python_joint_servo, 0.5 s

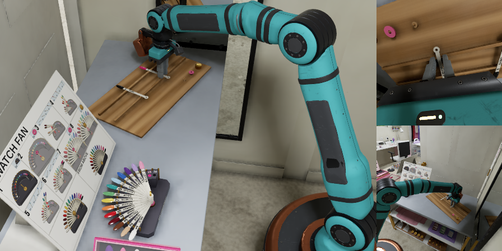R joints 49 24 86 0 70 -12, 597 -622 790, 0 0 -100, 61 79 0, 18. Camera 697 738 1729, -11 -74 -66, -99 12 3
arm.servo_j([0.859, 0.424, 1.495, 0.002, 1.214, -0.204])
arm.gripper.move(0.018)

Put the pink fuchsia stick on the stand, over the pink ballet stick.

arm.servo_j([0.858, 0.417, 1.478, 0.001, 1.240, -0.203])
arm.gripper.move(0.000)
